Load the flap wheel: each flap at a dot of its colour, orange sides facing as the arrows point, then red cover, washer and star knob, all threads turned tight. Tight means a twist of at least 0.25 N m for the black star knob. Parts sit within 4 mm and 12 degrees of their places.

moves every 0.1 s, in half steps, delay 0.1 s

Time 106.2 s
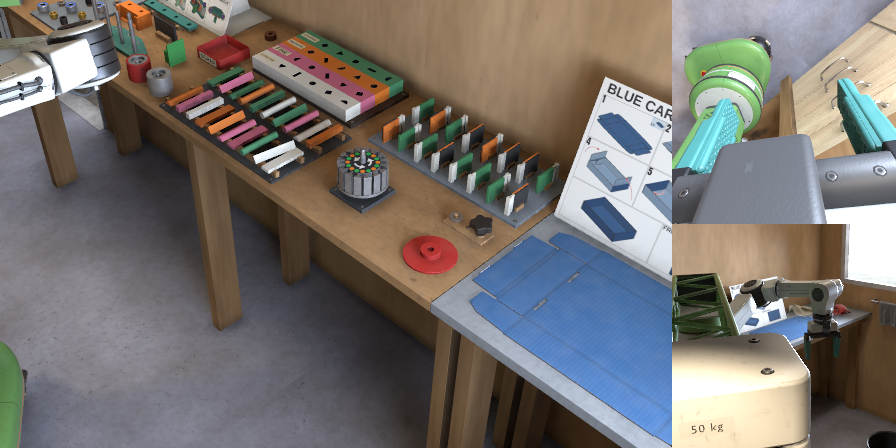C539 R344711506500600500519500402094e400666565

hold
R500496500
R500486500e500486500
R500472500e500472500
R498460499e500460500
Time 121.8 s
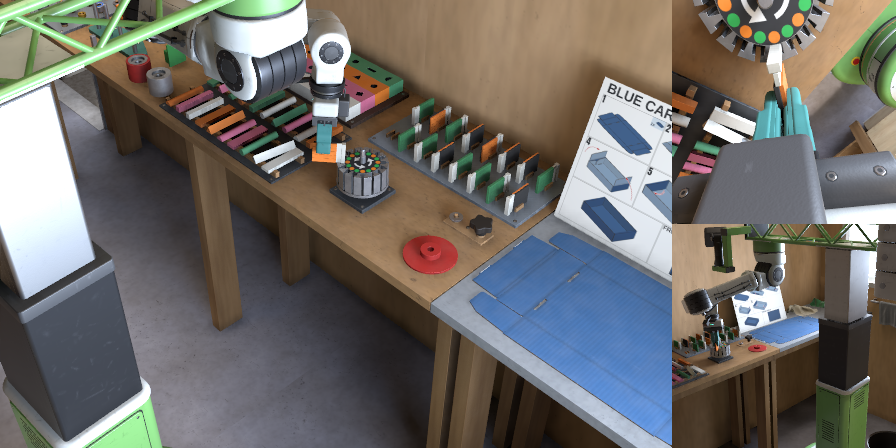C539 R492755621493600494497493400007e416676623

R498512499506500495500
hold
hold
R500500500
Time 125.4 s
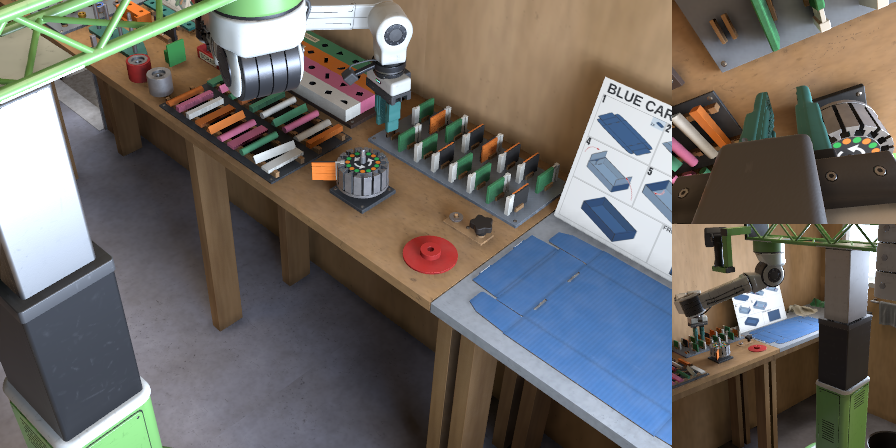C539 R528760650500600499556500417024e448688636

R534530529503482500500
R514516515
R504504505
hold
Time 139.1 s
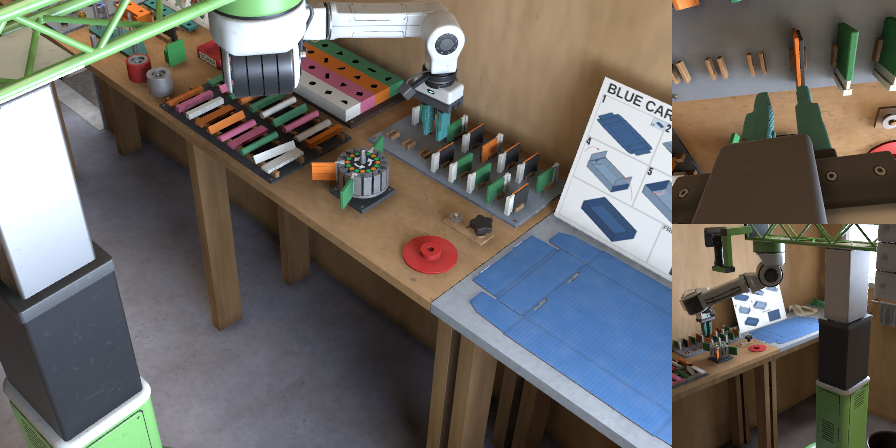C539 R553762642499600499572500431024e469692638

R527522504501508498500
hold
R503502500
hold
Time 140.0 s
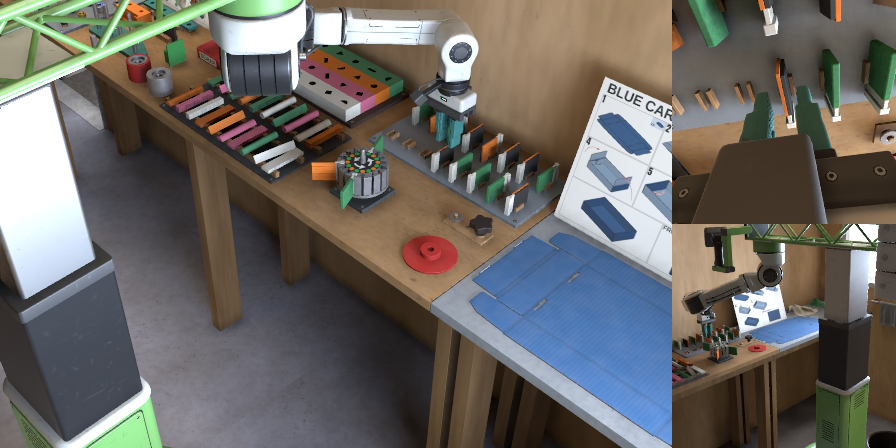C539 R558766642500600500568500427024e477694637

R498542499
R500528500502500501476
R500512500
hold
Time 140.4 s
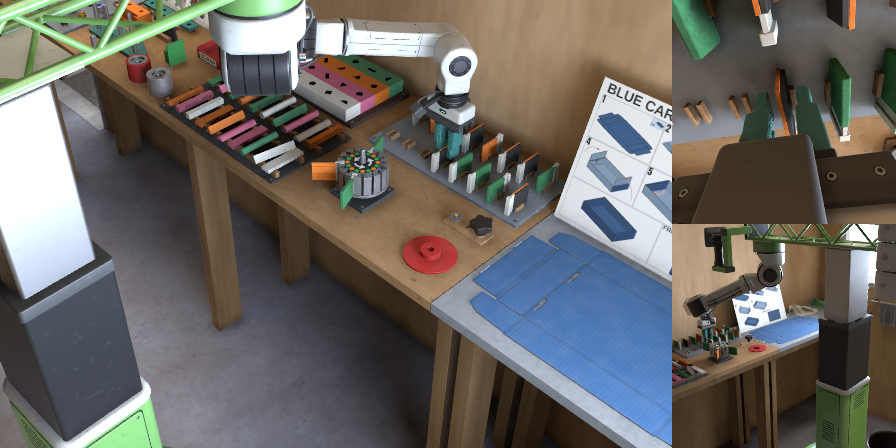C539 R559774642500600500568500427024e478698635

hold
hold
R500500500
hold
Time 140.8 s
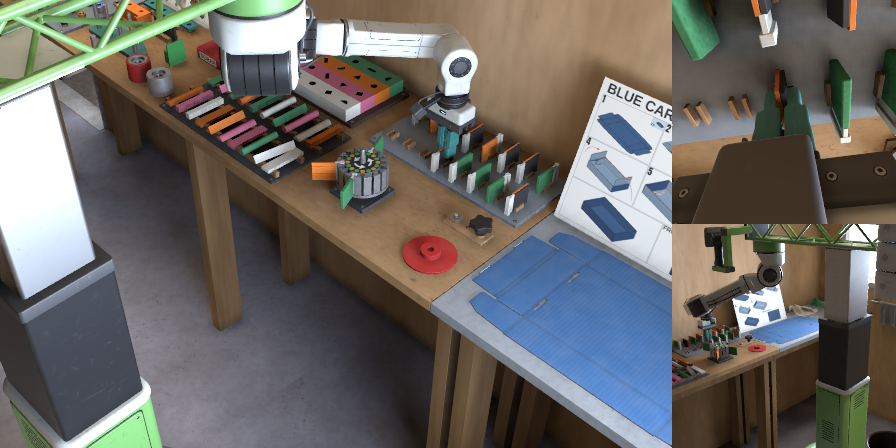C539 R558774642500600500568500427007e478698635

hold
R500496500
R498480499
R494456498
R477424494501500498500e470462518
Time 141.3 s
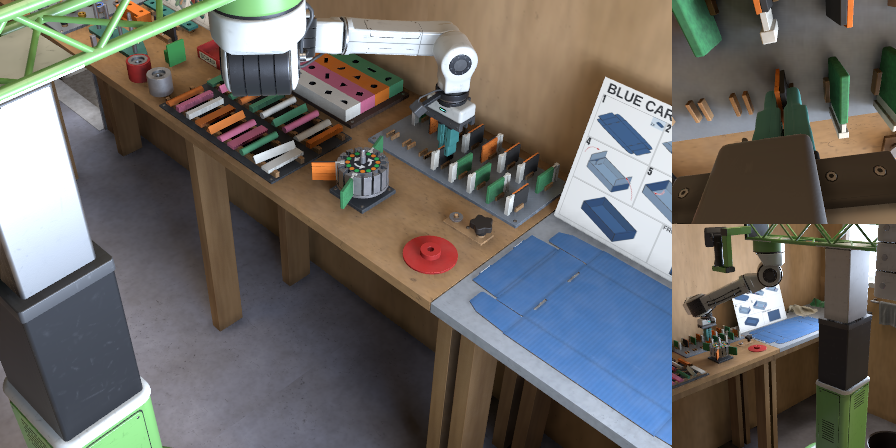C539 R558771642500600500568500427007e478697635

R458406487503500500500e449450520
R426418480504500501500e422458514
R402446473507500500500e403474503
R393476471507500500500e395488493
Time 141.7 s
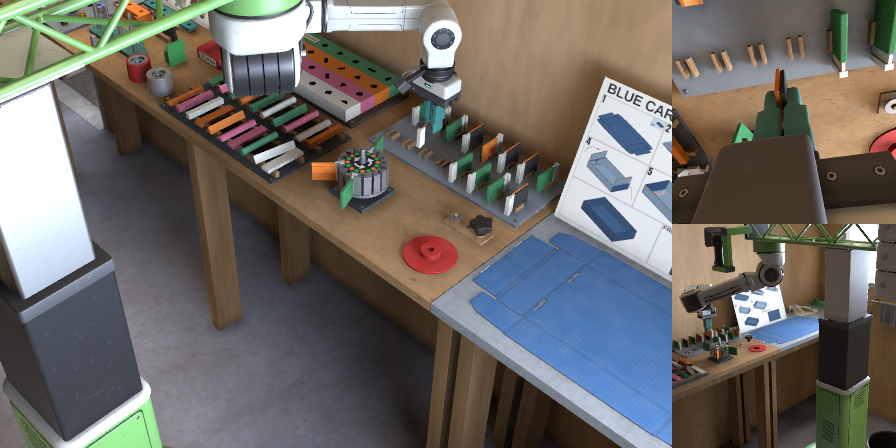C539 R547754639501600504568502427007e467689639

R403492474506500502500
R428502481504500501500
R455506488
R479512492502500501500
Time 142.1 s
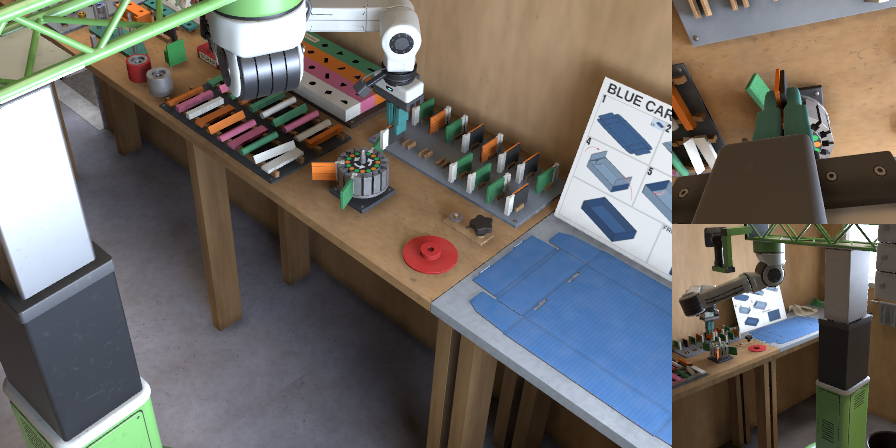C539 R529753635501600508568505427007e448687636

R494516498
R500512497
R499504494
R500502490
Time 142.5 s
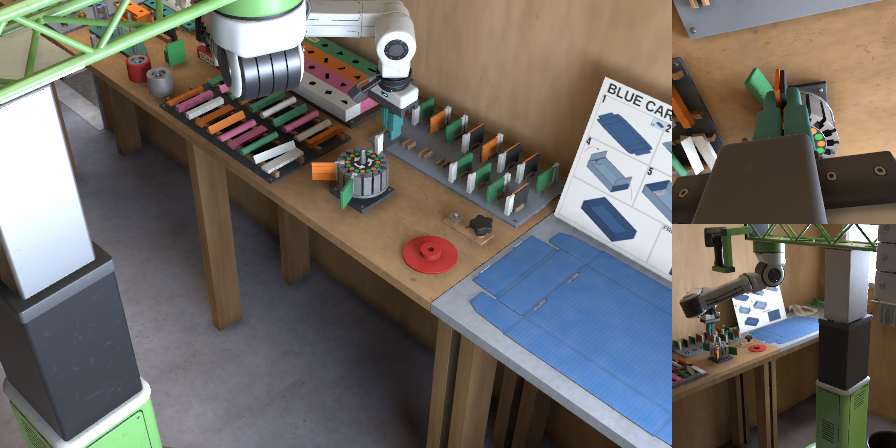C539 R528755634500600509568507427007e445688635

R500504490
R500506497497500500500
R499512504493500500500
hold
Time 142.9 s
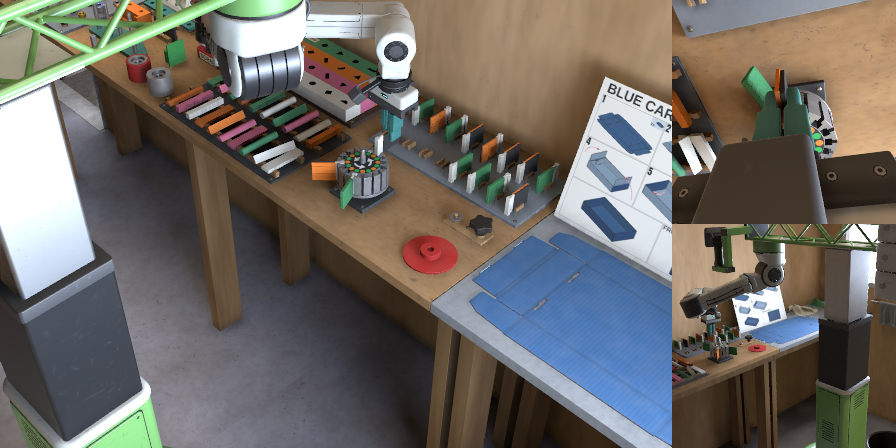C539 R528755633500600508568506427007e445689635

R499506502
hold
hold
hold
R502512501494500501500
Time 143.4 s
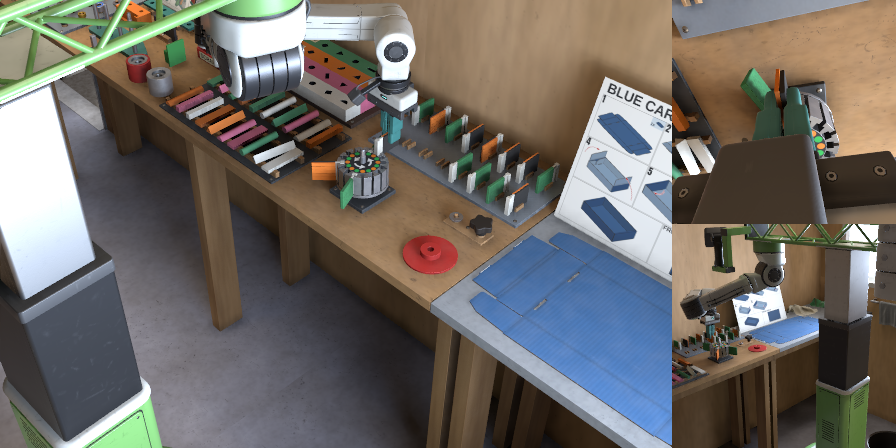C539 R527757634500600506568504427007e445690634

R500526503490500500500
R500538503490500500500
R499538502e502516494
R500532500e502510497
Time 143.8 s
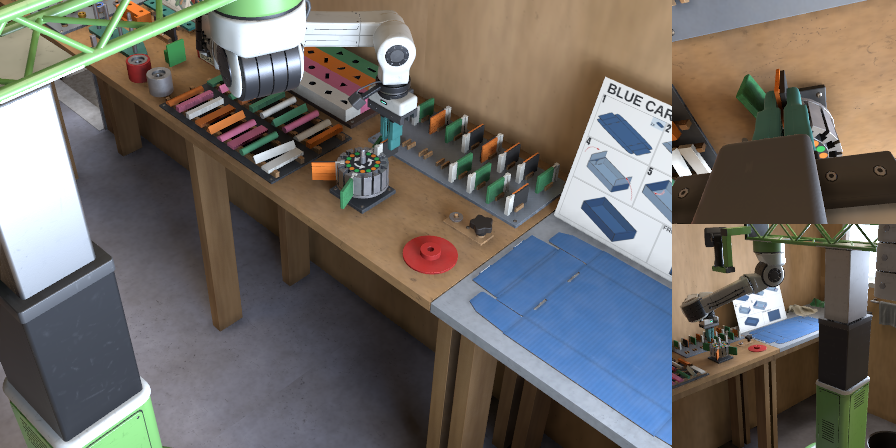C539 R527763634500600500568500427007e445693633

R500522500500500500511
hold
R500502500
hold
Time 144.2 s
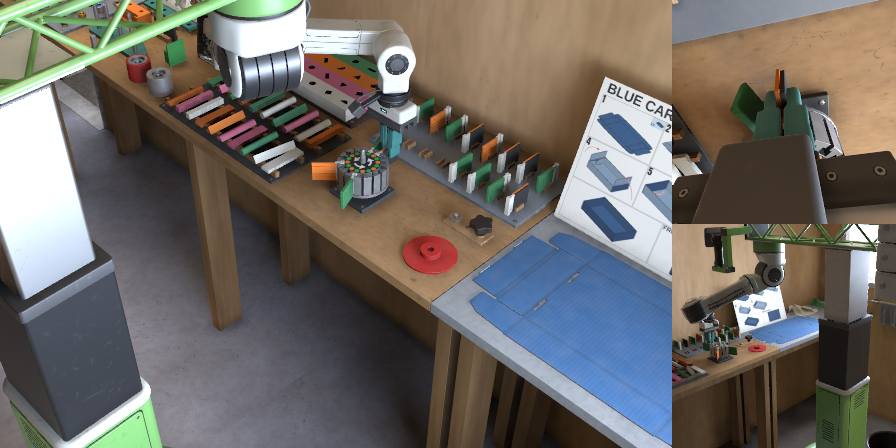C539 R527767634500600500568500427008e446695633

R500500500
hold
R500496500
R500482500
R503464500500500500506
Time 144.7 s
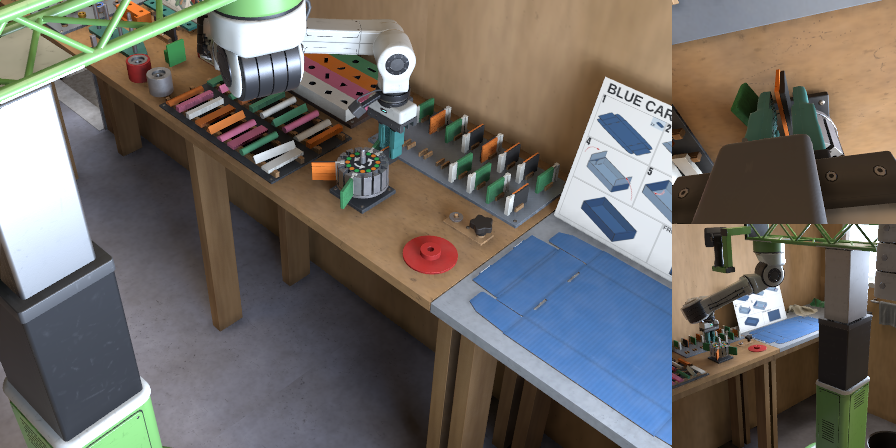C539 R528766634500600500568500427018e446695633

R513460499
R528464498
R553478498
R580492497
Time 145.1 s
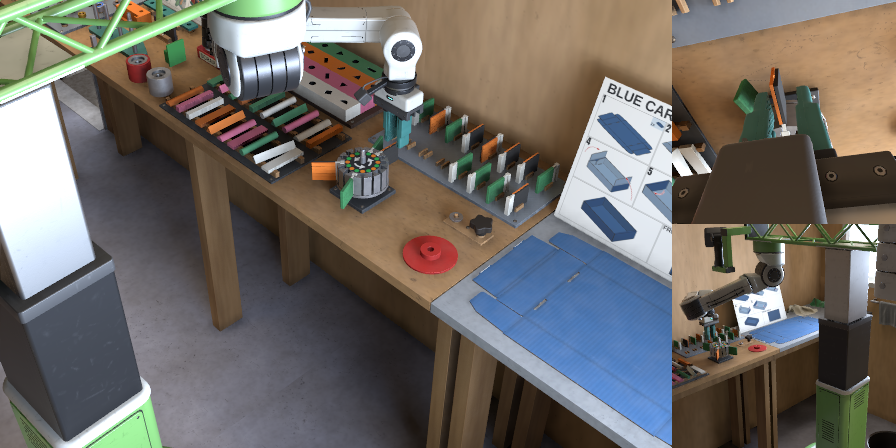C539 R532759634500600500568500427024e448692635

R607500497e606500516
R620504496e620498510
R613518496e613504499
R596532496
